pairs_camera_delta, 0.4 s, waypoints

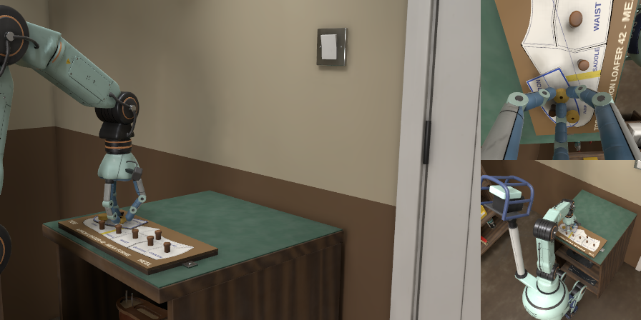R -277 129 1330, -1 98 19, -99 2 -12, 19, tips 0 -18 146, 17 8 146, -14 9 146. Base. Camera 414, 0 -98 -19

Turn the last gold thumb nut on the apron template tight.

position x=+0 y=+0 z=+0 rotation rx=-0.2 ry=+54.2 rz=+10.4 grip=-15 thumb thumb_x=+0 thumb_y=+7 thumb_z=-3 index index_x=-12 index_y=-3 index_z=-5 middle middle_x=+7 middle_y=-8 middle_z=-4
